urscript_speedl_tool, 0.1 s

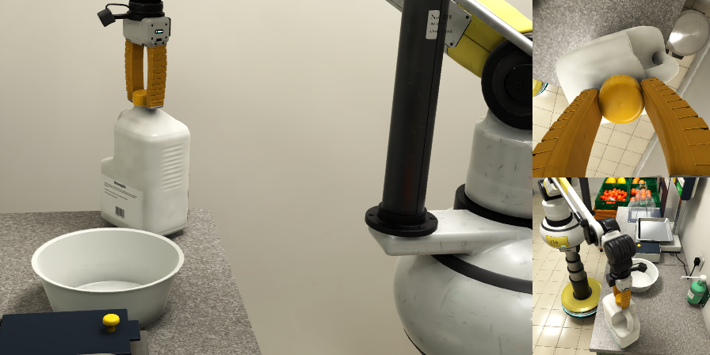R -212 407 1552, 0 100 0, -67 0 74, 43. Camera 671, 2 33 94, 100 -5 0

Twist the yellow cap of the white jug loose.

speedl(in_tool([-0.003, -0.004, 0.021, -0.01, 0.00, 2.26]), a=5)
rq_move(178)
